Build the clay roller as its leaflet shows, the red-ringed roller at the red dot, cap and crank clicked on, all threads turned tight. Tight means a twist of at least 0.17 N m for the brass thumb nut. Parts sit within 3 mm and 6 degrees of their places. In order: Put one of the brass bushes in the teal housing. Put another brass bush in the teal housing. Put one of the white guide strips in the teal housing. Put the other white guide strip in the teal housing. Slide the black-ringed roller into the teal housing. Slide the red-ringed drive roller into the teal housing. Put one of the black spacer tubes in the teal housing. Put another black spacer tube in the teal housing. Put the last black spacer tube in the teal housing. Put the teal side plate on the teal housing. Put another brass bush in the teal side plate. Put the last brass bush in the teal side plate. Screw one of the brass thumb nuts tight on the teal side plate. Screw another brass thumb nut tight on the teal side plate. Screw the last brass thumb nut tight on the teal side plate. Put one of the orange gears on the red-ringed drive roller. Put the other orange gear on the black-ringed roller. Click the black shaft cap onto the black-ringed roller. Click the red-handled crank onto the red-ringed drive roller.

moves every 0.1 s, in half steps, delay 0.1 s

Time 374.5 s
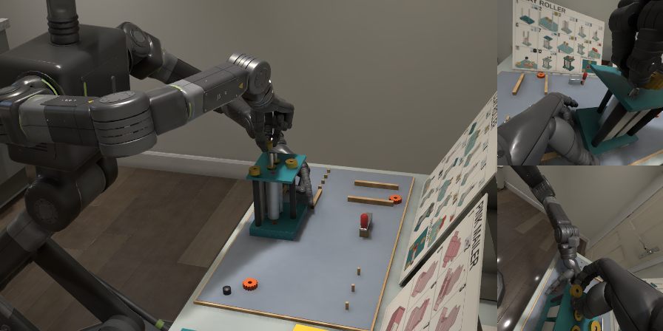C526 R502654596500600499545501590017t516530624i524564626m506561626r490543556l478542551e443605514 L511691598477564427405500530071t516512623i515395624m506457574r490460566l479461560e466667713

L491514482
L494510487
hold
L497500497
hold
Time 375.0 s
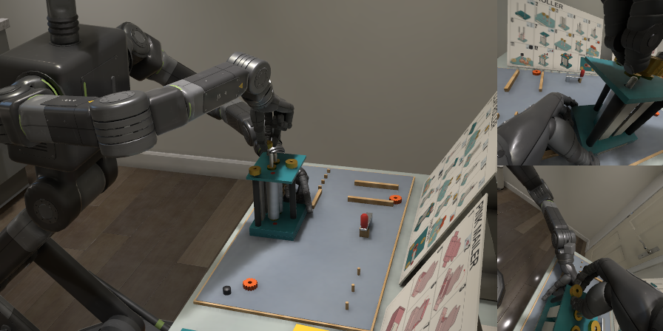C526 R502654596500600499545501590017t516530624i524564626m506561626r490543556l478542551e443605514 L510694595477564426405500530072t516512623i516394624m506457574r490460566l479461560e465671710

Lt499490502i499505502
hold
Lt500494501i500501500
Lt500490502i500508502m500500499r500500499l500500499
Lt501482503i500517504m500500497r500500497l500500497
Lt501474503i500524505
Lt501473503i499522504m500500497r500500497l501500497
Lm500500497r500500497l501499498
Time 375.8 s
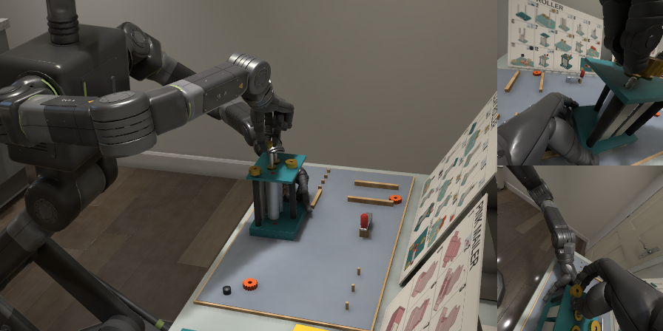C526 R502654596500600499545501590017t516530624i524564626m506561626r490543556l478542551e443605514 L510694595478564426404501530067t515509623i516397624m506457572r490460564l479461557e465671710

Lm500500497l501499498
Lm500500497r500500497l500500498
hold
Lm501500497r499500497l500500498
hold
Li499520504m500500497r500499498l500499498
hold
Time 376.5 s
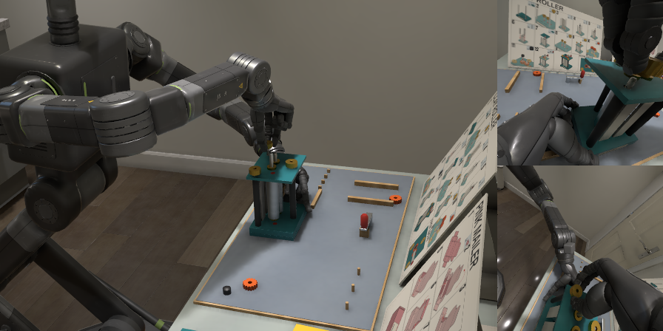C526 R502654596500600499545501590017t516530624i524564626m506561626r490543556l478542551e443605514 L510694595478564426404501529067t515509623i516397625m507457565r490460558l479460553e465671710

hold
R499500497503500499500 Lm500499498r499499499l500499499
R501502498
R501506498504500499500
R498506499503500499500 Lt502472503m500499500r500498499
R498508499
